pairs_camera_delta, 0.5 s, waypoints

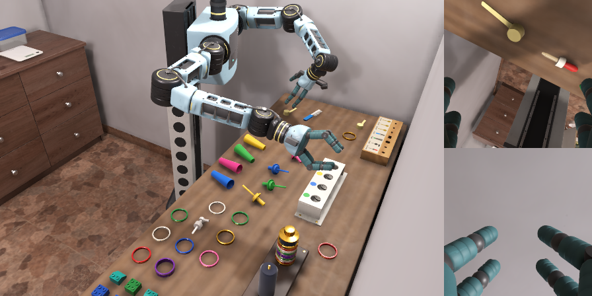R 293 23 964, 83 44 -34, 33 -88 -34, 36, tips 19 -26 131, 19 26 131, -19 26 131, -19 -26 131. L 309 -243 1580, -41 39 82, -25 82 -51, 112, tips 19 66 131, 19 -66 131, -19 -66 131, -19 66 131. Base. Camera 1665, 0 -81 -59

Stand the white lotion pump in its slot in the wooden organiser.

R: position x=-152 y=+140 z=+32 rotation rx=+14.9 ry=-0.3 rz=+34.0 thumb thumb_x=+0 thumb_y=+0 thumb_z=+0 index index_x=+0 index_y=+0 index_z=-1 middle middle_x=+0 middle_y=+0 middle_z=-1 ring ring_x=+0 ring_y=+0 ring_z=-1
